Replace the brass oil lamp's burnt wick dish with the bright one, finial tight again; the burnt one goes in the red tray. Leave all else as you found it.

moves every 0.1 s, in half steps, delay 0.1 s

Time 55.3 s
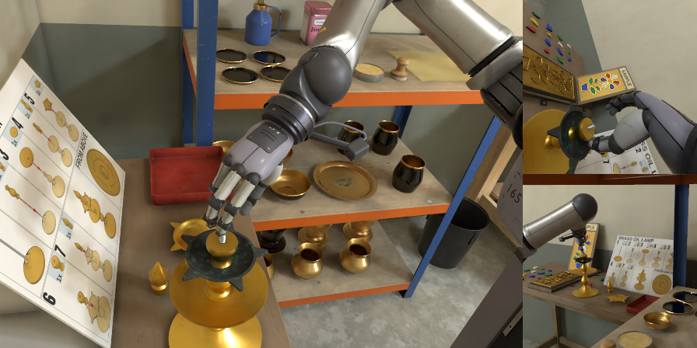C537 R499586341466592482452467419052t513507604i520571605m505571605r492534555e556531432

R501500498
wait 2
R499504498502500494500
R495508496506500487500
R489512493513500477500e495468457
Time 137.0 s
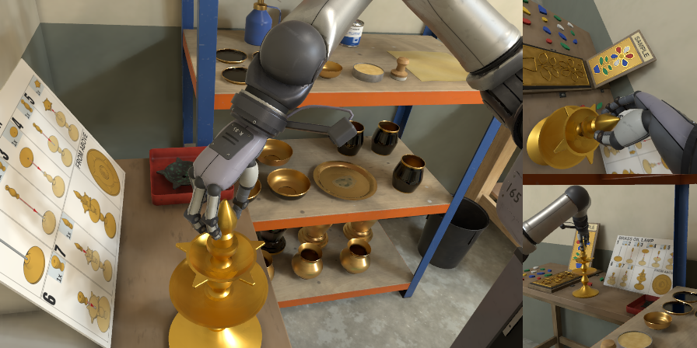C537 R497587340501600501422501437025t510520604i521557606m505558605r491535547e553524416

R501498498501636502500t506517496r500501500
R501498498501640502500e537464359
R501498498501642504500
R501498496501640504500e505522375
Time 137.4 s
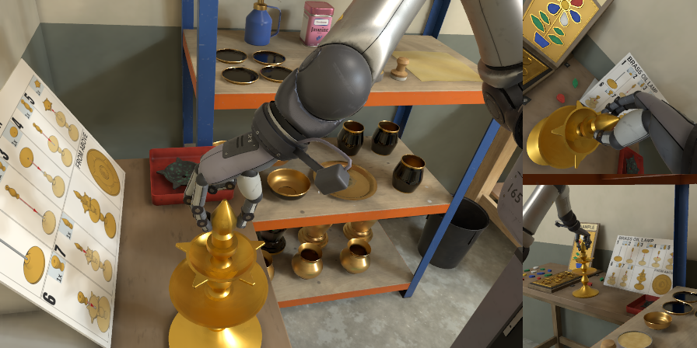C537 R497587340501600500401501510025t512520604i521557606m505558605r491536547e562510394

R501498496501640502500
R502498494500630500500t503512497i499494498m500495498e475562410
R504498495500592500500t501504500i500499500m500499500
R504498495500540500500t500499500i500501500m500501500e477530487
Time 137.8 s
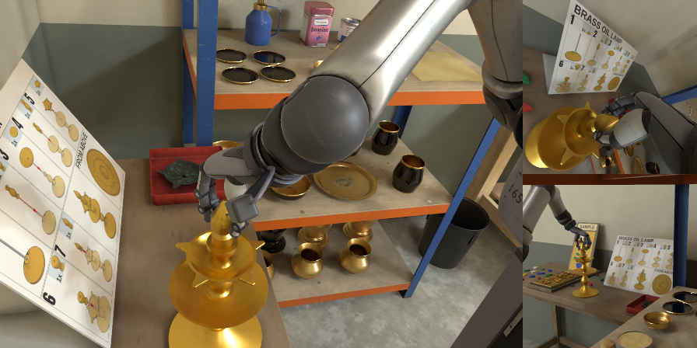C537 R496587340500600500437500577026t512519605i521557606m505557605r491536547e561515375

R503498497501470498500t501498500i500503500m500502500e491492535
R503498497501414498500t501497500i500504500m500503500
R503498497501378498500t501496500i500505500m500504500
R505498497501366498500i500505500m500504500r500499504
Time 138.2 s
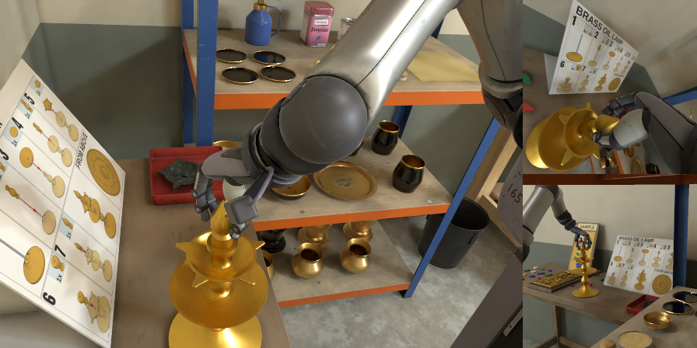C537 R496587340500600500424500565032t512516605i521560606m505560606r491536547e559516378

R507498498501362498500t500499500m500502500r500498505
R505498497500362500500t500501500i499501500r500498506e485506631
R504500499498362499500r500499504
R502500499498366499500r500499503
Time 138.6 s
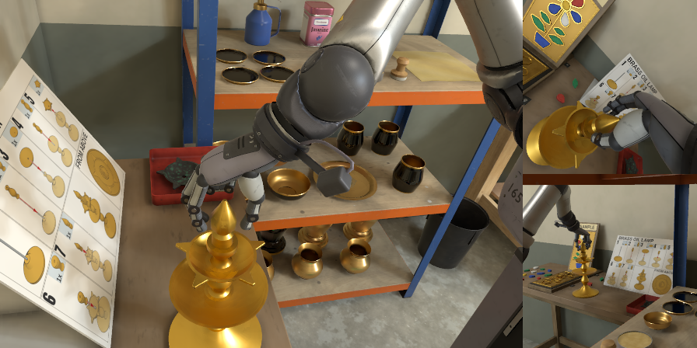C537 R497587340501600501401501489036t513514605i520564606m505563606r491534553e560511396

R500498500498372499500
R498498499498376499500e446614599
R496498501498378499500r500500501
R498500501498376499500
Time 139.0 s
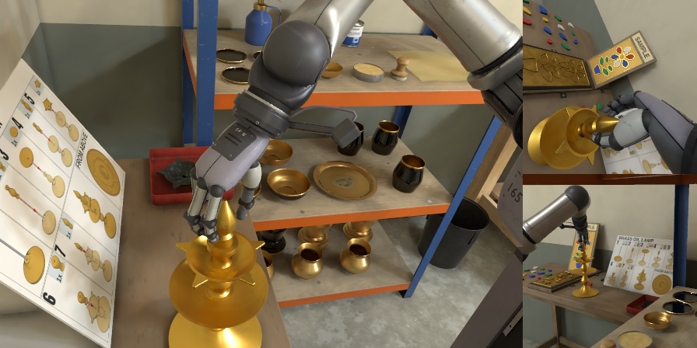C537 R497587339500600501435501424036t513515605i520564606m505563606r491533555e553524416

R498500501498372499500
R500500500498366499500e452594454
R502500499498362499500
R503500497498360499500
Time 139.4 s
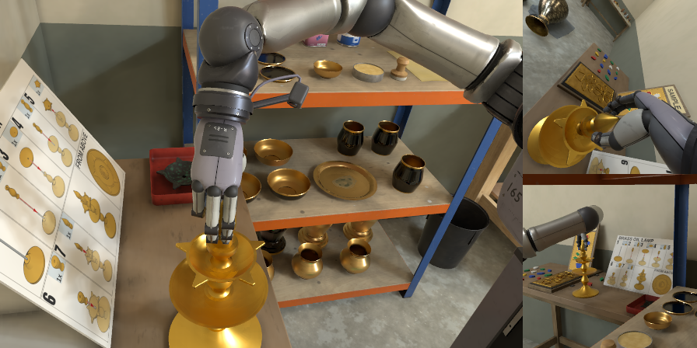C537 R496587340500600502503502400036t513515605i520564606m505563606r491534555e544542418

R505498495498384499500t500506500i500492500m500494500
R505498495498426499500
R505498497500464500500i500492500m500494500
Rt500503499i500496499m500499499
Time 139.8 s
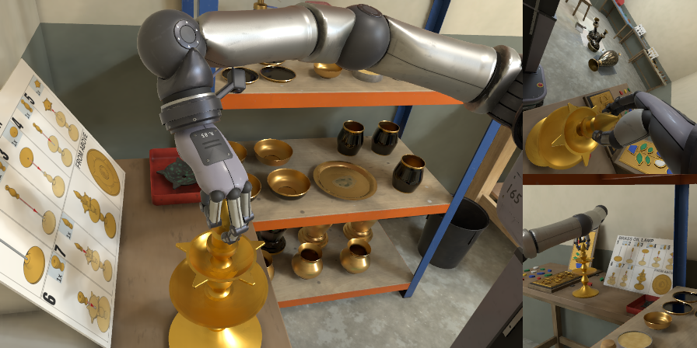C537 R496587340500600500560500420028t513518605i520558606m505558606r491534555e539550401

Rt500510498i499494498m500497499r500500499
Rt501516496i499492497m500495497r500500497
Rt501517495i499491497m500493497
Rt501517496i499490498
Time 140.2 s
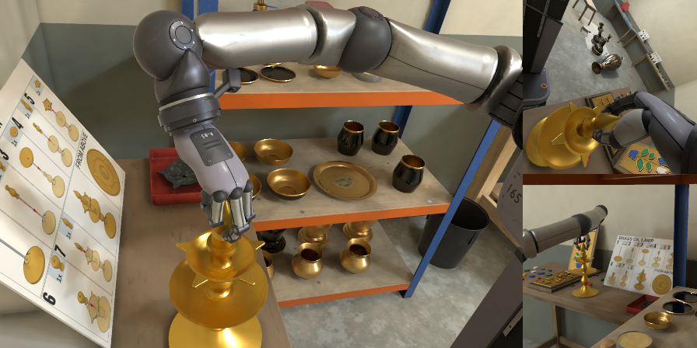C537 R497587340500600500562500422026t513519605i520557606m505557605r491534554e539550399

Rr500500498
Rr500500498
R502498499500524500500r500500498
R502498499502568501500e511488582
R502498499501608502500m499494498r500500498
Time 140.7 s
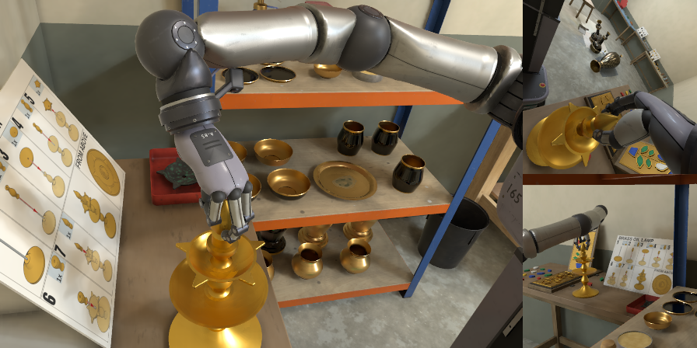C537 R496587340500600501557500417025t513519605i521557606m506557604r491534551e539550400

R502498499499630502500
R502498499498634501500e543440595
R503498497496632501500i498490497r500501498
R503498497496628501500
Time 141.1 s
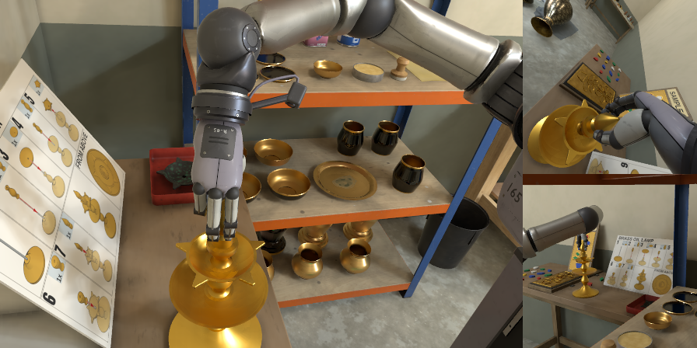C537 R496587340500600502487502401025t512519605i521557606m505557604r491534549e544543417

R505498497498626501500
R505498497498624501500
R505498497498626501500t504517496r500501499
R502496499499630502500e565396368
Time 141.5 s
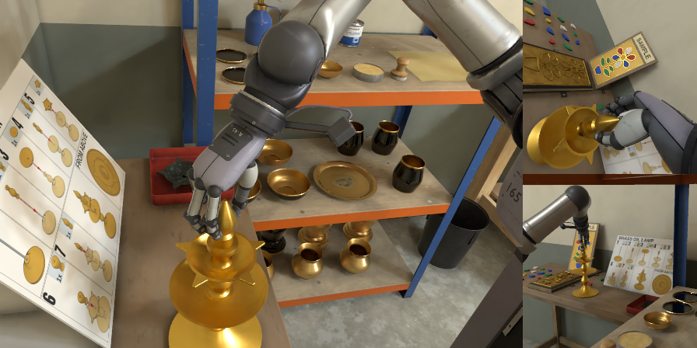C537 R497587340501600501424501435025t509519604i520556606m504557605r491535548e553524416

R502496499499634502500t507517496
R502496499501638504500
R502496499501640504500e528492360
R503496497501642504500
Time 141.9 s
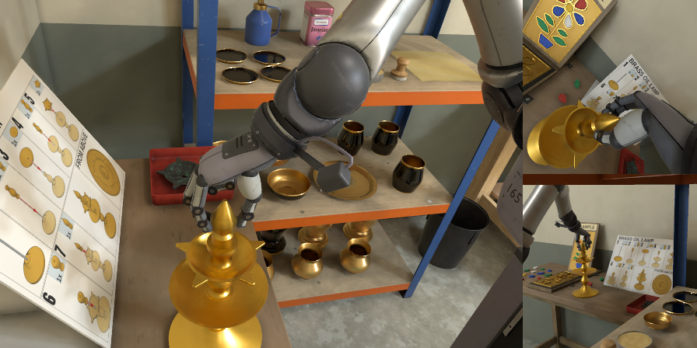C537 R497587340501600500400501506025t512520605i520557606m504557605r491536547e563509394

R503498497501642502500e489544387
R504498495501636502500t503514497i499492498m500495499r500501500e465566416
R504498495502600501500t501505499i499497499m500498500r500501500
R504498495500554500500t500499500i500501500m500501500r500499500
